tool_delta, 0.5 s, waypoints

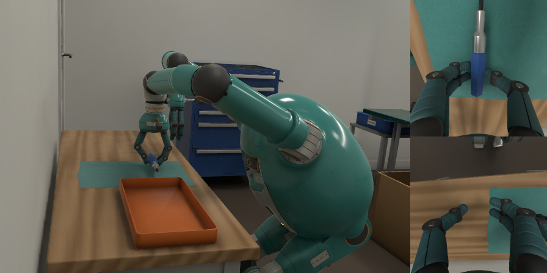R -83 334 1478, 0 100 0, 25 0 -97, 39, tips 0 -29 146, 12 27 147, -12 27 147. L -137 383 1321, 0 100 0, -97 0 -24, 21, tips 0 17 145, 12 -21 146, -12 -21 146. Base. Camera 422, 1 22 97, 100 -7 0

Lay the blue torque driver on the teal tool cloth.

R500500500500500500501t500500500i500500500m500500500 L499499517500499499485t500484493i500514496m500514496
